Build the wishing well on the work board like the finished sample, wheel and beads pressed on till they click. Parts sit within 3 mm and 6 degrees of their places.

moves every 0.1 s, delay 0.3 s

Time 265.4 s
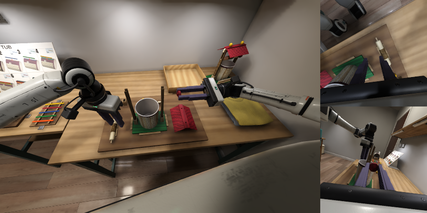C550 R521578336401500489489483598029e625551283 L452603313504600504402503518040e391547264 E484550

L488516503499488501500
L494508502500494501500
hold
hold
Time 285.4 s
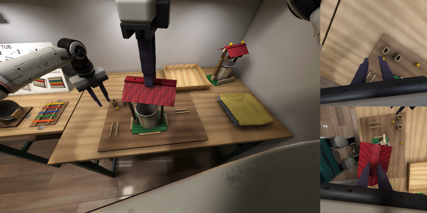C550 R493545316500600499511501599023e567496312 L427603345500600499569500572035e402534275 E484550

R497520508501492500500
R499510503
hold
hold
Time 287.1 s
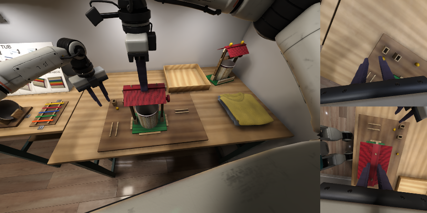C550 R487561327499600499489501599023e561505317 L427602345500600500569500573035e402534275 E484550

hold
hold
hold
hold
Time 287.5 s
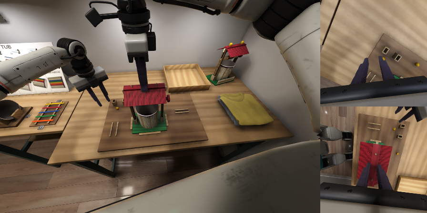C550 R487561327500600500489500599023e561505317 L427602345500600500569500573035e402534275 E484550

hold
R500495500 L504503501
R500486501 L511510503
R498484508 L517516505
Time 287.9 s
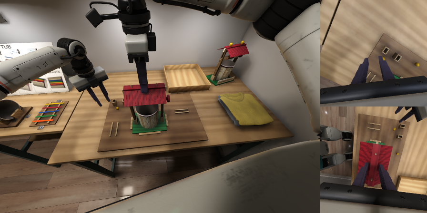C550 R487561327500600499489500599036e561505317 L427602345500600500569500573035e402534275 E484550

R494489520 L522519507
R492501532500500501500 L520519507501500500500
R492513540500502503500 L515517505
R493523542501503505500 L509511503
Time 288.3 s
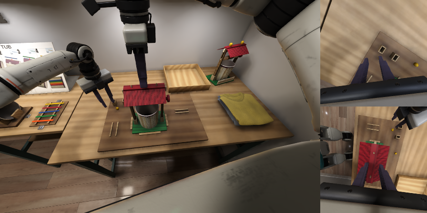C550 R486556330499600499489500599036e560504316 L433607347500600499569500573035e405535277 E484550

R494531539501503505500
R496537535501504505500
R496541531501504505500
R495544527501504505500
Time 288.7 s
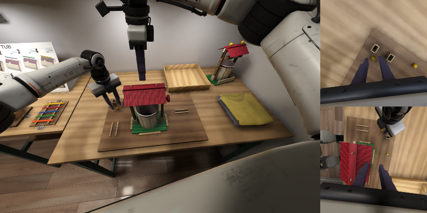C550 R483563346495600499492500600036e555508317 L439613349500600500569500573035e410539279 E484550

R495546523501503505500
R494547519501503505500
R493547516501504506500
R492547512501504506500
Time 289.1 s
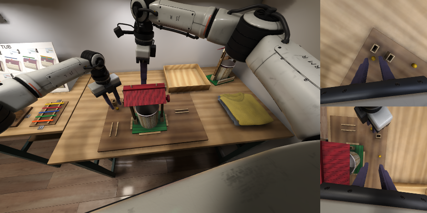C550 R481581359488599500498500600036e553518320 L439613349500600500569499573035e410539279 E484550

R491546509500504505500
R491540506500503504500
R492532504501502503500
R495521502501501502500
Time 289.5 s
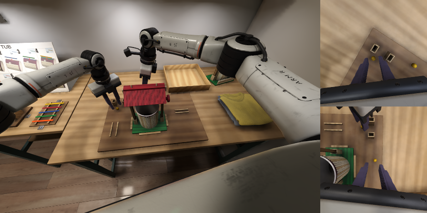C550 R478602365480598501503500600036e553530321 L439613349500600500569499573035e410539279 E484550

R498509500
hold
hold
R498507500500501501500 L500509499
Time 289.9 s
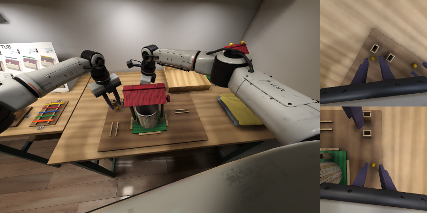C550 R475614367476597501505500600036e550538320 L438613349500600500569499573035e410539279 E484550

R496514500 L500517499
R496514500 L500516499
R498509501 L500510500
R499504500 L500505500
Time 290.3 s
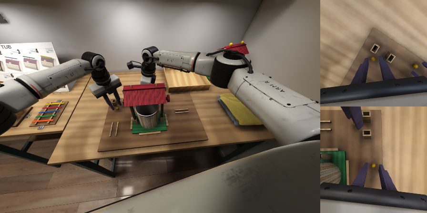C550 R475616367476597502506500600036e550539320 L438616348500600500569500573035e410540279 E484550

hold
hold
R500500500500500500464 L500500500500500500465
R500500500
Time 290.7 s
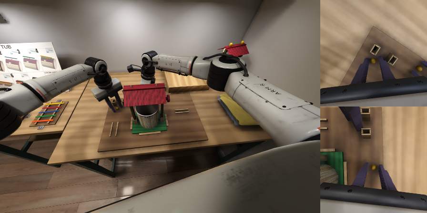C550 R474619367476597501506500600036e549542320 L439620348500600500569499573035e411542279 E484550

hold
hold
hold
hold
R500498500
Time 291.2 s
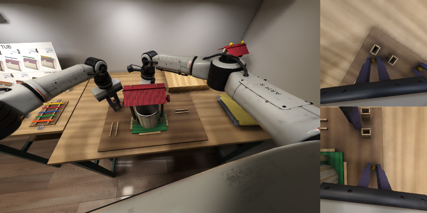C550 R474619367476597502506500600015e549542320 L439620348500600500569500573015e411542279 E484550

R502485499
R505470498
R511458494
R516452490e526471504
R518449488
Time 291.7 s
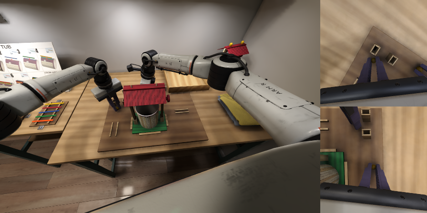C550 R474617367476597502506500600015e550540320 L439620348500600500569500573015e411542279 E484550

R517449485
R517450482
R517450479
R516451476
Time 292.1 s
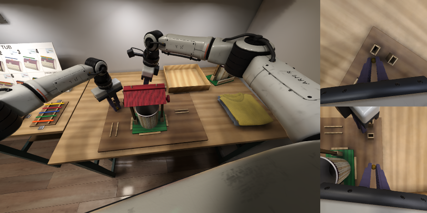C550 R480597363475597502506499600015e560529321 L439620348500600500569499573015e411542279 E484550

R515453473
R515456469
R515459465
R514465461
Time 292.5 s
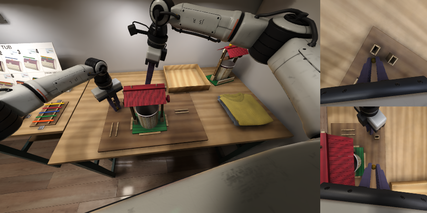C550 R487575354475597502506499600015e571519320 L439620348500600500569500573015e411542279 E484550

R513473460e518484490
R511486466
R509497474
R505501486
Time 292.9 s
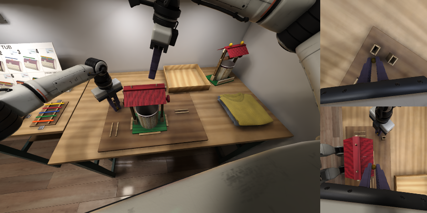C550 R494557339475597503507499600015e580511316 L439620348501600500569499573015e411542279 E484550

L499500500
hold
hold
R500502500
